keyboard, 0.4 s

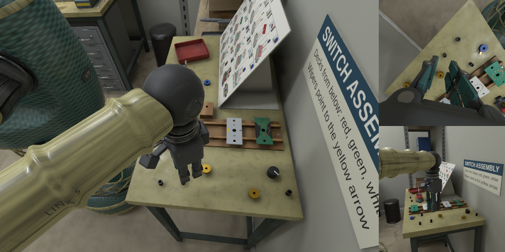R -42 436 207, -1 100 -1, -38 0 93, 27. Camera 521, -7 80 60, 100 8 0

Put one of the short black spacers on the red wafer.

> f25 q1
